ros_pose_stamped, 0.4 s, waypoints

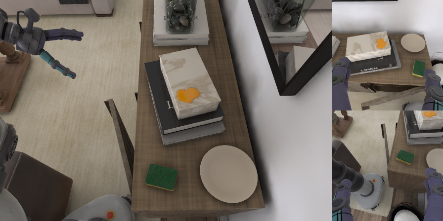R 298 -48 349, -20 71 -68, 95 30 3, 83, tips 0 -50 96, 8 49 97, -8 49 97. L 161 369 401, 81 10 -58, 5 -99 -10, 83, tips 0 50 96, 8 -49 97, -8 -49 97. Camera 361 59 723, -2 49 -87, 100 2 -1
right_pose: {position: {x: 0.2983, y: -0.0477, z: 0.3492}, orientation: {x: -0.538, y: -0.741, z: -0.248, w: 0.317}}
right_gripper: {position: 0.0832}
right_thumb: {thumb_x: 0.0000, thumb_y: -0.0498, thumb_z: 0.0961}
right_index: {index_x: 0.0076, index_y: 0.0490, index_z: 0.0969}
right_middle: {middle_x: -0.0076, middle_y: 0.0490, middle_z: 0.0969}
left_pose: {position: {x: 0.1609, y: 0.3689, z: 0.4011}, orientation: {x: -0.889, y: 0.002, z: -0.455, w: 0.057}}
left_gripper: {position: 0.0832}
left_thumb: {thumb_x: 0.0000, thumb_y: 0.0500, thumb_z: 0.0960}
left_index: {index_x: 0.0076, index_y: -0.0494, index_z: 0.0967}
left_middle: {middle_x: -0.0076, middle_y: -0.0494, middle_z: 0.0967}

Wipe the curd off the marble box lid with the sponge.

right_pose: {position: {x: 0.2989, y: -0.0481, z: 0.3050}, orientation: {x: -0.538, y: -0.741, z: -0.248, w: 0.316}}
left_pose: {position: {x: 0.1611, y: 0.3686, z: 0.3579}, orientation: {x: -0.889, y: 0.002, z: -0.455, w: 0.057}}
